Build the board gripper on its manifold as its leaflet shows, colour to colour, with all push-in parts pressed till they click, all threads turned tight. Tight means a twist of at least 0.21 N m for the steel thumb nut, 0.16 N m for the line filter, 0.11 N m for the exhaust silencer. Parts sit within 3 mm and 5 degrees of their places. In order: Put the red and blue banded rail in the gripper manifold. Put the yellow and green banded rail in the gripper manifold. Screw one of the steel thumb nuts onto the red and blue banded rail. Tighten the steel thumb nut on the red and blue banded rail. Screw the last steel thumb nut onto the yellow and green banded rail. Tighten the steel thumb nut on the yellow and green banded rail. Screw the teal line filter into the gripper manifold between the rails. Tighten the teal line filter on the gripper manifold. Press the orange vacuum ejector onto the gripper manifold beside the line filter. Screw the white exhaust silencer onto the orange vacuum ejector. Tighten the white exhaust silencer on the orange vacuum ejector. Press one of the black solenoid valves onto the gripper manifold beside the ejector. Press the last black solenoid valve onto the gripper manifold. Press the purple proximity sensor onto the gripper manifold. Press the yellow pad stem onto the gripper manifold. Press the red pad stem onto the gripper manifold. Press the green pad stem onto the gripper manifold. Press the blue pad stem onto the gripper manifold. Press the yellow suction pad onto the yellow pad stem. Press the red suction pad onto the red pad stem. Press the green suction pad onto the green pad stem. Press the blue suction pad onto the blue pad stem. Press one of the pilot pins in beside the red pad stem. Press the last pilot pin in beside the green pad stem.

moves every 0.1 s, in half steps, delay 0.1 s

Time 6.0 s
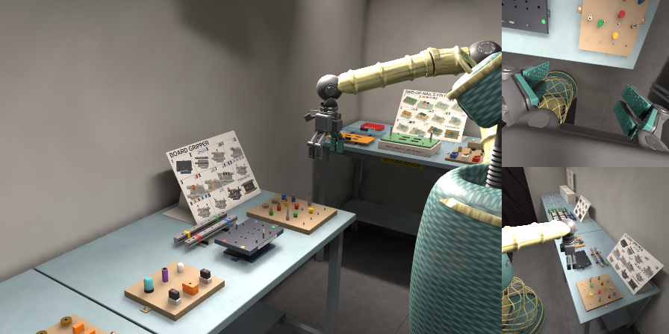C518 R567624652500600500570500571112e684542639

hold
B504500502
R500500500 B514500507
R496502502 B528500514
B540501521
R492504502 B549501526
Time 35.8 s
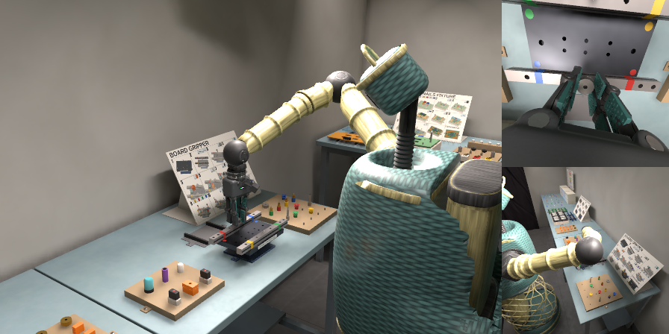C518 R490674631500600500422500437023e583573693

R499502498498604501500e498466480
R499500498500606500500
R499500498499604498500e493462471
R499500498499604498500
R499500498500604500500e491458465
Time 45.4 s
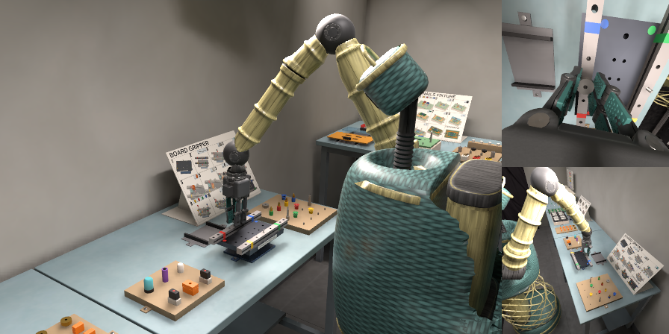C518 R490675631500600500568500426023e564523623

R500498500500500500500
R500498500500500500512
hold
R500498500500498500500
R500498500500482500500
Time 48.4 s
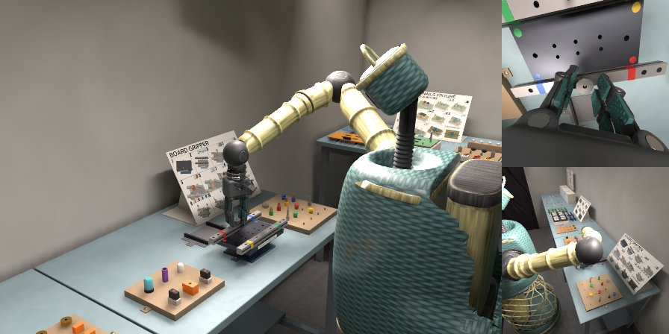C518 R490675631500600500416500445035e583574694

R499502498500398500500e501534516
R499500498500398500500
R502500499500408500500e502528514
R500498500500422500485
R500500500500446500500
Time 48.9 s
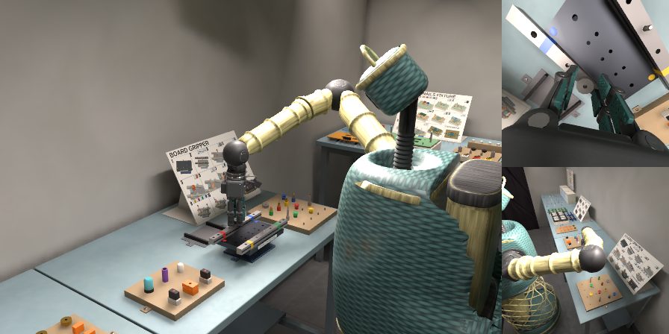C518 R490675631500600500495500400035e584583698

R499500498500478500500
R499500498
hold
hold
R499500498500522500500e500500500
R499500498500548500500
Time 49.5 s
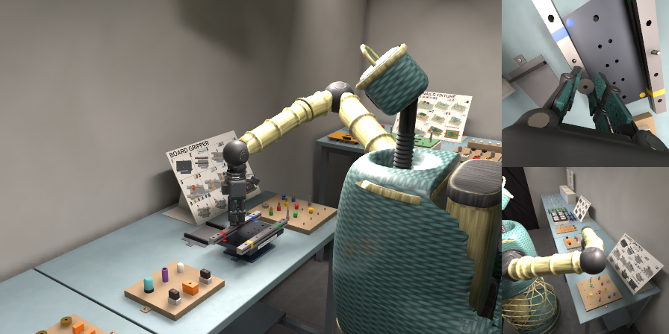C518 R490675631500600500519500402024e584584699

R499500498500574500500e500482492
R499500498500592500500
R499500498500600500500e498472486
R499500498500602500500
R499500498500604500500e497470484
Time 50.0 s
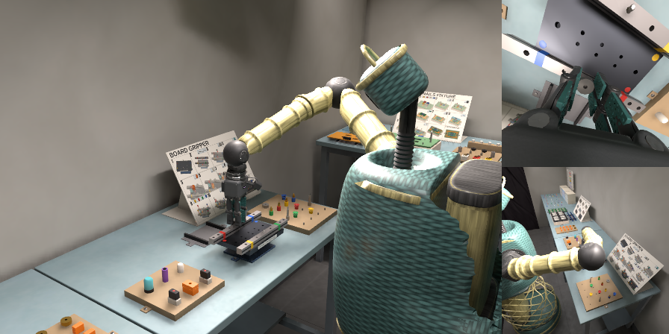C518 R490675631500600500451500413024e583579697

R499500498500606500500
R499500498500606500500e495466478
R499500498499606498500
R499500498499606498500e494464475
R499500498500608500500
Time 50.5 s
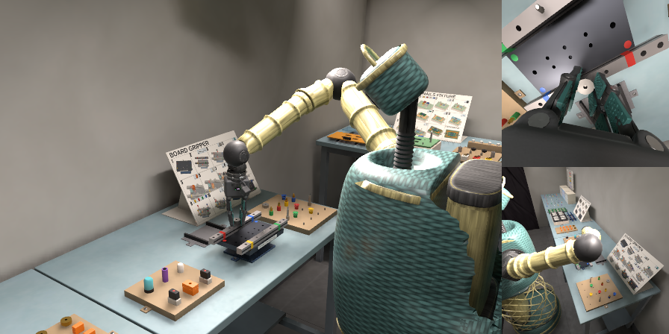C518 R490675631500600499400500495024e583569691

R499500498502606499500e492458469
R499500498501606497500
R499498498499606498500e491456465
R499498498500606500500
R499498498500608500500e490452455
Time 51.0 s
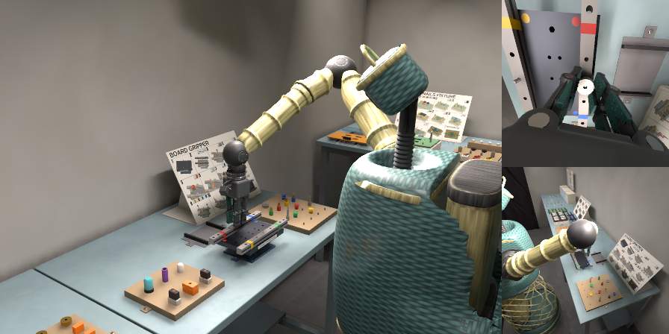C518 R490675631500600500443500582023e581558683

R499498498502606499500
R499498498499606498500e487450445
R499498498500606500500e487452443
R499498498502606499500
R499498498501606497500e480448427
